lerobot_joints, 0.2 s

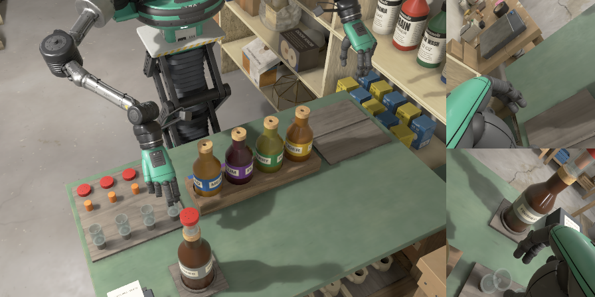R joints 76 50 -80 81 56 -56 42, 624 -284 131, -1 -1 -100, 100 -7 -1, 44, tips 15 17 124, 24 76 125, 6 76 125, -10 40 66, -22 39 60. L joints 96 76 -88 107 -110 65 -140, 521 342 257, 0 -1 -100, -100 -7 0, 53, tips 15 -13 124, 24 -80 126, 7 -81 125, -10 -40 66, -22 -40 59. Torso joints 342. Base. Camera 1367 -437 1043, -65 27 -71, 41 91 -3
{"right_j1.pos": 75.8, "right_j2.pos": 50.4, "right_j3.pos": -80.4, "right_j4.pos": 80.7, "right_j5.pos": 56.2, "right_j6.pos": -56.3, "right_j7.pos": 41.7, "right_grip.pos": 46, "right_thumb_x.pos": 14.7, "right_thumb_y.pos": 17.4, "right_thumb_z.pos": 124.3, "right_index_x.pos": 23.8, "right_index_y.pos": 75.9, "right_index_z.pos": 125.2, "right_middle_x.pos": 6.3, "right_middle_y.pos": 76.3, "right_middle_z.pos": 125.1, "right_ring_x.pos": -9.7, "right_ring_y.pos": 40.1, "right_ring_z.pos": 66.3, "right_little_x.pos": -21.5, "right_little_y.pos": 39.0, "right_little_z.pos": 59.6, "left_j1.pos": 96.1, "left_j2.pos": 75.8, "left_j3.pos": -88.2, "left_j4.pos": 107.2, "left_j5.pos": -109.7, "left_j6.pos": 64.9, "left_j7.pos": -140.3, "left_grip.pos": 55, "left_thumb_x.pos": 15.3, "left_thumb_y.pos": -12.7, "left_thumb_z.pos": 124.5, "left_index_x.pos": 23.6, "left_index_y.pos": -80.4, "left_index_z.pos": 125.6, "left_middle_x.pos": 6.6, "left_middle_y.pos": -80.6, "left_middle_z.pos": 125.4, "left_ring_x.pos": -9.7, "left_ring_y.pos": -40.2, "left_ring_z.pos": 66.1, "left_little_x.pos": -21.8, "left_little_y.pos": -39.6, "left_little_z.pos": 59.2, "t1.pos": 341.5, "forward.pos": 0.0, "left.pos": 0.0, "turn_left.pos": 0.0}

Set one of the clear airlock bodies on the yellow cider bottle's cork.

{"right_j1.pos": 74.5, "right_j2.pos": 50.3, "right_j3.pos": -80.7, "right_j4.pos": 80.8, "right_j5.pos": 55.0, "right_j6.pos": -55.1, "right_j7.pos": 42.8, "right_grip.pos": 45, "right_thumb_x.pos": 14.8, "right_thumb_y.pos": 17.2, "right_thumb_z.pos": 124.3, "right_index_x.pos": 23.8, "right_index_y.pos": 76.0, "right_index_z.pos": 125.2, "right_middle_x.pos": 6.3, "right_middle_y.pos": 76.4, "right_middle_z.pos": 125.1, "right_ring_x.pos": -9.8, "right_ring_y.pos": 40.9, "right_ring_z.pos": 66.3, "right_little_x.pos": -21.2, "right_little_y.pos": 38.3, "right_little_z.pos": 59.6, "left_j1.pos": 96.1, "left_j2.pos": 75.8, "left_j3.pos": -88.2, "left_j4.pos": 107.2, "left_j5.pos": -109.7, "left_j6.pos": 64.9, "left_j7.pos": -140.3, "left_grip.pos": 55, "left_thumb_x.pos": 15.2, "left_thumb_y.pos": -12.8, "left_thumb_z.pos": 124.5, "left_index_x.pos": 23.5, "left_index_y.pos": -80.7, "left_index_z.pos": 125.6, "left_middle_x.pos": 6.7, "left_middle_y.pos": -80.8, "left_middle_z.pos": 125.5, "left_ring_x.pos": -9.8, "left_ring_y.pos": -39.9, "left_ring_z.pos": 65.6, "left_little_x.pos": -21.7, "left_little_y.pos": -39.6, "left_little_z.pos": 59.2, "t1.pos": 341.5, "forward.pos": 0.0, "left.pos": 0.0, "turn_left.pos": 0.0}
